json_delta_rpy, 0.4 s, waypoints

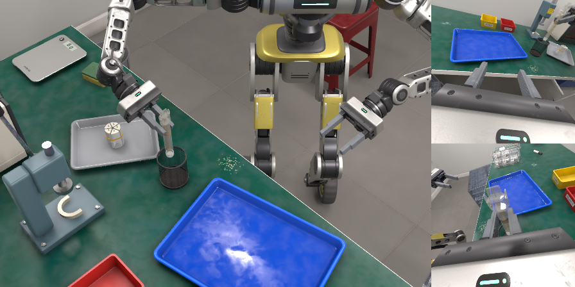R 449 -399 959, 56 71 -42, 78 -62 0, 20. L 443 41 905, 54 -77 -34, -82 -57 0, 66. Camera 1368 -216 1936, -66 -4 -75, -3 100 -3

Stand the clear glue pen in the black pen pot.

{"right": {"position": {"x": 0.2, "y": -0.2, "z": -77.1}, "rotation": {"roll": 0.0, "pitch": 0.1, "yaw": 0.0}, "grip": 0.15}, "left": {"position": {"x": 0.1, "y": -0.1, "z": 0.2}, "rotation": {"roll": 0.0, "pitch": 0.0, "yaw": 0.1}}}
